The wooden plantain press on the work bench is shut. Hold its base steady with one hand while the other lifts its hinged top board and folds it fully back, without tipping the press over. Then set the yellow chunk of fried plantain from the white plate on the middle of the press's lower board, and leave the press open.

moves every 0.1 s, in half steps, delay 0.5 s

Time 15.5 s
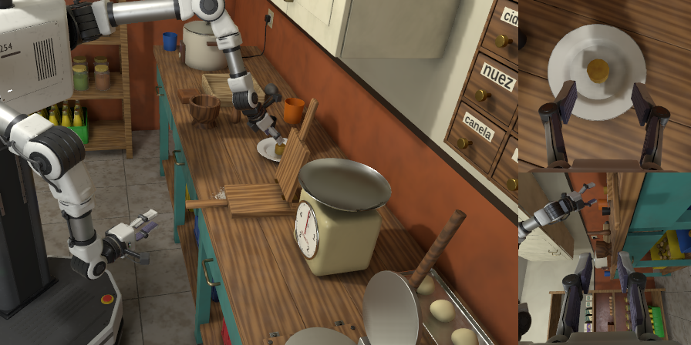C533 R446720518555500583500600500032e402642474 L535706634554576536555500417067e469595626

hold
L496496497
hold
hold
hold
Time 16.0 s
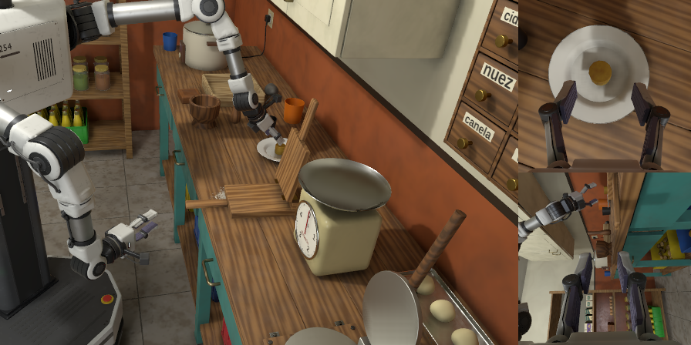C533 R446720517555500583500600500032e402642474 L535707634554576536555500417067e469595626

L501506504
L508516512500500500497
L517532519
L524540525500500500489
L526548527
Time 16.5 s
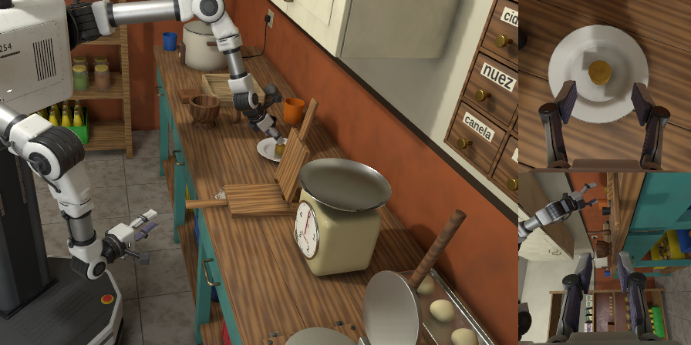C533 R446720517555500583500600500032e402642474 L535706634554576536555500417067e469595625

L524546527500502500497
L518538522
L514526515
L507512507
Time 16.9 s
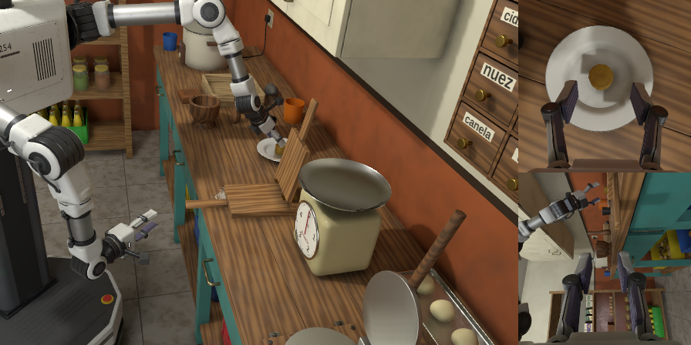C533 R446720517555500583500600500032e402642474 L538712637554576536556500417056e471601625

hold
hold
hold
L496498501500500500482
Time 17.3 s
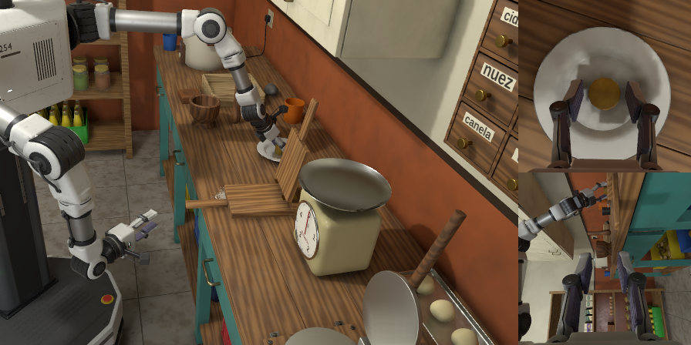C533 R446720517555500583500600500032e402642474 L543720641553577536555500417052e471611623

hold
hold
L496496499
hold
